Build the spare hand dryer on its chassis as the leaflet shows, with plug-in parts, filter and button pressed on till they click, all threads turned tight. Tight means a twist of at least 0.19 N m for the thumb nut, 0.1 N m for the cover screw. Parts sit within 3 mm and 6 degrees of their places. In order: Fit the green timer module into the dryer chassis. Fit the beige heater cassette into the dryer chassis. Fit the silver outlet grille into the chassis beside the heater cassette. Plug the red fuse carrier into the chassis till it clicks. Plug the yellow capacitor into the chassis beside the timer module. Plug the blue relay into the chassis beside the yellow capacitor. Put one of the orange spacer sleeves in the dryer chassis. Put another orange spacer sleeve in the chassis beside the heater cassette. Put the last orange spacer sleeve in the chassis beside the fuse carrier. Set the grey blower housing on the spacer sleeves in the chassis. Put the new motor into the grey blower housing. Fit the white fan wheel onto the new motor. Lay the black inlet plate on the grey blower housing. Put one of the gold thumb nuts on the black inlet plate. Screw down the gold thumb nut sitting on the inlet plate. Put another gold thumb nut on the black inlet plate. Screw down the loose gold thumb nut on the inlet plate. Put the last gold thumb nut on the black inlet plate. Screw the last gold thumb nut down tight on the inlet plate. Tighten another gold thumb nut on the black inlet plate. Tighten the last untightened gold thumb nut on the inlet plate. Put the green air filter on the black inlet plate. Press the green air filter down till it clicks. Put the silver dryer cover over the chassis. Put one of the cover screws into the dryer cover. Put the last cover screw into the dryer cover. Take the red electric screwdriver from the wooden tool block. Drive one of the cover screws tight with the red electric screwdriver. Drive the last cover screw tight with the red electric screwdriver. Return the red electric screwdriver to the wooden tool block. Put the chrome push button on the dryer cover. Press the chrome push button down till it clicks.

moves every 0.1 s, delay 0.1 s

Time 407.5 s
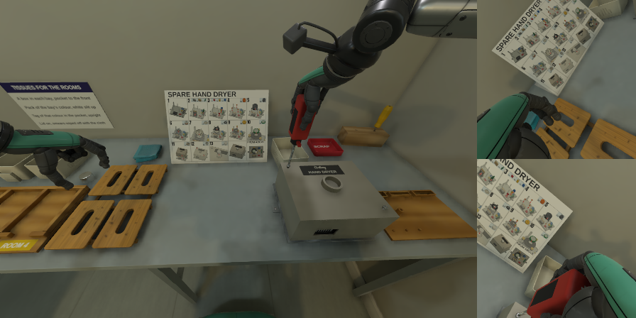C541 R542547345500600501496499600035t516522624i522572625m505572625r487569621l473567609e612505269 L408573318500600499456499410063t515492625i523414626m506413626r490459566l479461560e375535217

R501505500
hold
hold
R501505500
hold
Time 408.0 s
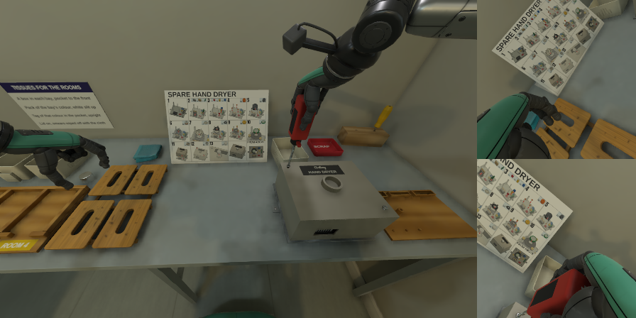C541 R542548345500600501496499600035t516522624i522572625m505572625r487569621l473567609e612505269 L408573318500600499456499410063t515492625i523414626m507413626r490459566l479461560e375535217

hold
Ri498467487m500482493r502492498
R501505500
hold
R501505500t503552473i504468489
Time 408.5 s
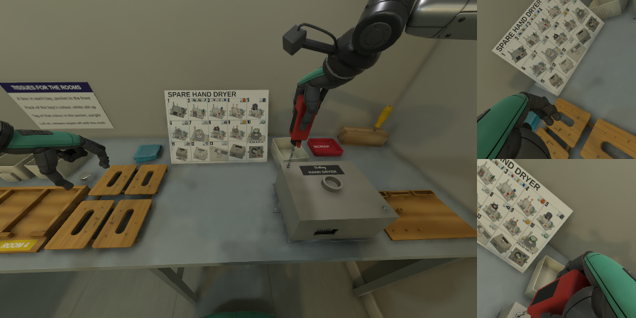C541 R542548345500600501496499600035t517522624i516572625m504572625r487568621l473567609e612505269 L408573318500600499456499410063t515492625i523414626m506413626r490459566l479461560e375535217

hold
hold
hold
R501505500
hold
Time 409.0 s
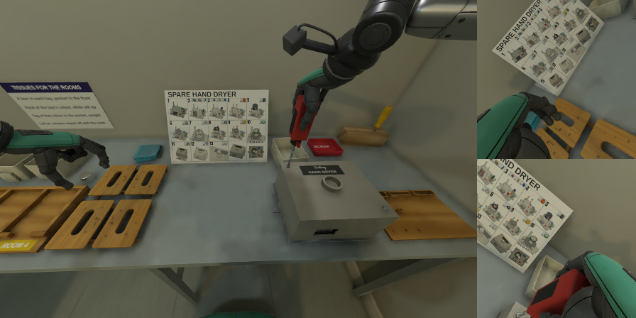C541 R542548345500600500496499600035t517522624i518572625m504572625r488568621l473567609e612505269 L408573318500600499456499410063t515492625i523414626m506413626r490459566l479461560e375535217

Rt501552473i502467488
R501506500
hold
R500505500t511552473m498478492r500495499
Rt518552473i487476489
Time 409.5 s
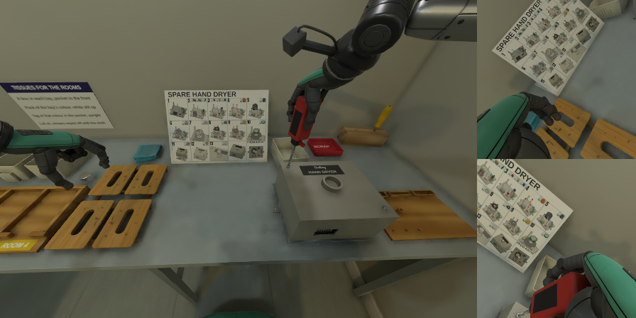C541 R542548345500600501496499600032t503522623i533564624m508575625r489567621l473567609e612505269 L408573318500600499456499410063t515492625i523414626m506413626r490459566l479461560e375535217

Rt520552473i487476489r501493498
R501505499t521552472
Rt519552472r503492498
Rt512552472r502496499
R501505500t504550473i503465487r501505502
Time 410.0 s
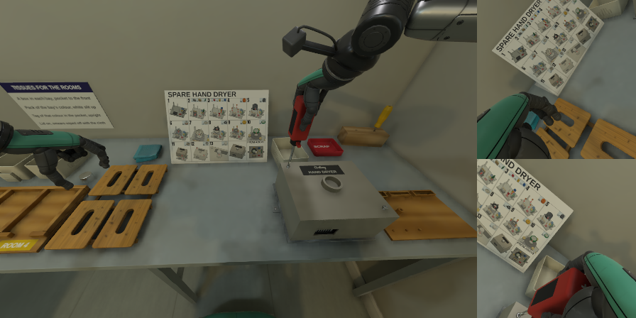C541 R542548345500600501496499600035t519524623i517574625m504573625r487561620l473567609e612505269 L408573318500600499456499410063t515492625i523414626m506413626r490459566l479461560e375535218

R501505500t500549474r501510503
Rt499549474i501463486m501480493
Rt502550473i494465486m499481493r500499499
R501506500m499480493r500491497
hold
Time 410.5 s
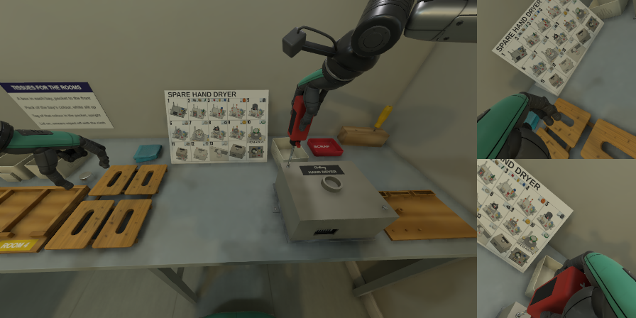C541 R542548345500600501496499600035t517524623i520573626m505574625r488567622l473567609e612505269 L408573318500600499456499410063t515492625i523414626m506413626r490459566l479461560e375535218

hold
Rm500479492r501500500
R501505500t504550473r500502501
hold
Rr500499500
